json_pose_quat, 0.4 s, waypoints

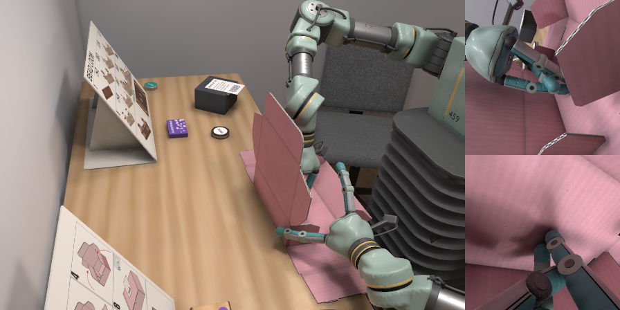R 502 -3 23, 4 26 -96, 0 96 26, 24, tips 0 34 130, 6 9 154, -14 8 155. L 475 75 74, 5 -99 -15, -73 6 -68, 142, tips 0 107 129, 89 -51 134, -95 -56 128. Base. Camera 850 680 675, -21 -79 -57, -97 23 4
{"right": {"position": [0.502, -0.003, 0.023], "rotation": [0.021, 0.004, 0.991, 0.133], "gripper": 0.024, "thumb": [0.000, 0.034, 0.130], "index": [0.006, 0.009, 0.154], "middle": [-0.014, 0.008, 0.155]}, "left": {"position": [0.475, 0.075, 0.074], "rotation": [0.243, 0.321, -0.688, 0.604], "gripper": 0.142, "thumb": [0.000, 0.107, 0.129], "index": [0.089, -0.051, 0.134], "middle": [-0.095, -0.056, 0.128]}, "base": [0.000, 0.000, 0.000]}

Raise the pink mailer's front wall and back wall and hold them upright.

{"right": {"position": [0.497, -0.006, 0.005], "rotation": [-0.001, 0.008, 0.993, 0.121], "gripper": 0.021, "thumb": [0.000, 0.033, 0.130], "index": [0.013, 0.013, 0.156], "middle": [-0.008, -0.004, 0.152]}, "left": {"position": [0.483, 0.072, 0.082], "rotation": [0.263, 0.372, -0.694, 0.557], "thumb": [0.000, 0.100, 0.134], "index": [0.083, -0.048, 0.138], "middle": [-0.089, -0.051, 0.135]}}
